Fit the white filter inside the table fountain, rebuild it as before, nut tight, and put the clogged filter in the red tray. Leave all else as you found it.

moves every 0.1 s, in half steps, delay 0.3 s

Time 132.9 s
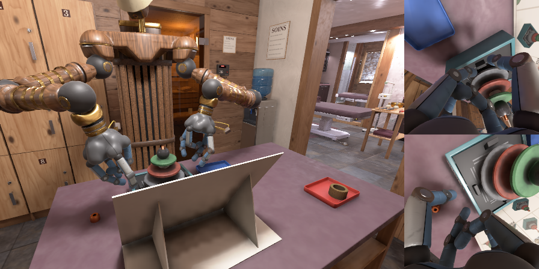C519 R439585383523596516575493434081t500442680i474500614m500543679r492493679e331522419 L496582429472594480573508432082t500559680i507508678m500458679r526500614e574538524

R448564490487470518500e498506502 L563410545526428514500
R477558497493486509500e506520501 L563412545527428516500
R494540499e512518498 L563412545527430516500
R498520502498500502500 L557420542524438515500
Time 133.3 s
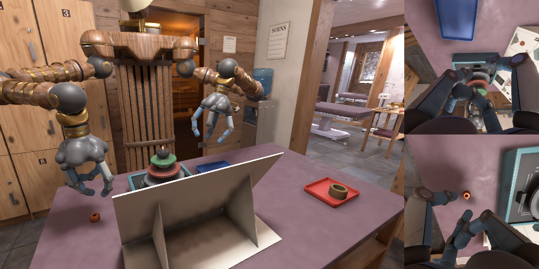C519 R418592377503600502594498467078t500445679i474500614m500543679r491500679e322514421 L511563439471594481594524477079t500555679i509500679m500458679r526500614e581531536

L546434534520446511500e514456524
L532452524515462508500e511462517
L520470515511476504500
L507486507
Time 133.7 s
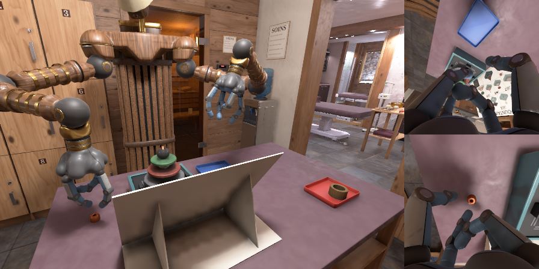C519 R416600377500600500596500471078t500445679i474500614m500543679r490500679e322517421 L525545448470594482589534530078t500555679i509500679m500458679r526500614e585521546

hold
L498498502500500500500
hold
hold
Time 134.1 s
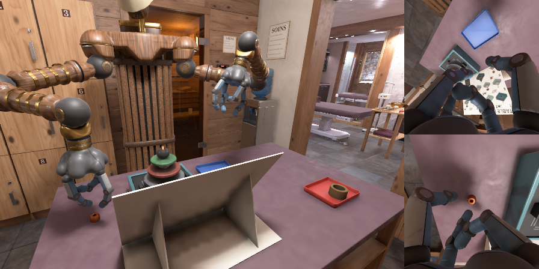C519 R416600377500600500596500470078t500445679i474500614m500543679r490500679e322517421 L529540450470594483582534546078t500555679i509500679m500458679r526500614e587516550

hold
L496498501
R496498501
L496498501
hold
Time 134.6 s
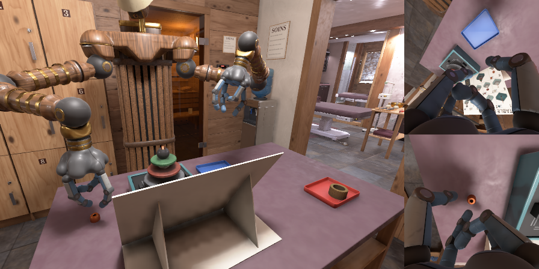C519 R417600377500600500596500471078t500445679i474500614m500543679r490500679e322517421 L529540451470594483582534546078t500555679i509500679m500458679r526500614e587516550

hold
hold
R500506502t500505500i542500558m500495500r480500500 Lt500491500i532500501m500496500r465500548
R500510502t500511500i556500565m500489500 Lt500497500i540500500m500490500r426500564
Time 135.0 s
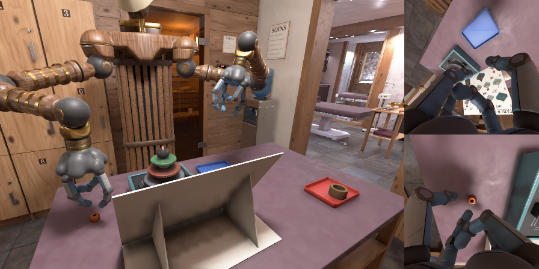C519 R416599377500600500596500471078t500445679i474500614m500543679r490500679e322517421 L528540450470594483582534546078t500555679i509500679m500458679r526500614e587516550

R498512502t500511500m500488500 Lt500505500i543500500m500485500r432500550
R498512500t500512500m500495500 Lt500514500i532500499m500483500r441500521
R498518500t500512500m500496500 Lt500516500i524500500m500482500r462500506
R500524502t500512500 Lt500517500i520500500m500482500r471500502
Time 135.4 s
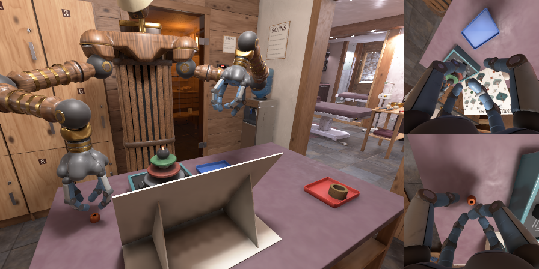C519 R417601377500600500596500471063t500453679i513500671m500536679r475500678e322518421 L528540450470594483582534546080t500551679i539500679m500451679r481500668e587516550

R498528502t500503498i494500498m500492497r506500497 Lt500517500i519500500m500482500r477500500
R498526502t500512493i477500489m500476488r523500488 Lt500517500i518500500m500482500r481500500
R498520502t500501500i500501500m500499500r499500500 Lt500517500i518500500m500482500r482500500
R500514502t500510497i491500495m500490495r510500495 Lt500517500i518500500m500482500r482500500
